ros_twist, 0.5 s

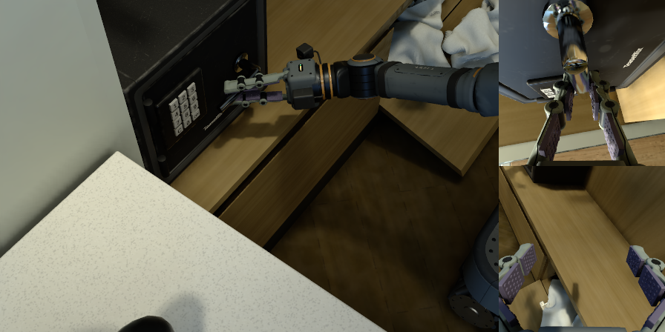R 561 -303 737, 63 68 -37, 77 -52 36, 106. L 684 364 624, 77 62 -13, -15 -3 -99, 17. Camera 162 944 1502, 38 -44 -82, -79 -61 -4

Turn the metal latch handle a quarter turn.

right_twist: {linear: {x: 0.001, y: 0.001, z: 0.000}, angular: {x: 0.00, y: 0.00, z: 0.00}}
right_gripper: {position: 0.106}
left_twist: {linear: {x: -0.085, y: 0.034, z: 0.013}, angular: {x: 0.20, y: -0.02, z: -0.42}}
left_gripper: {position: 0.009}
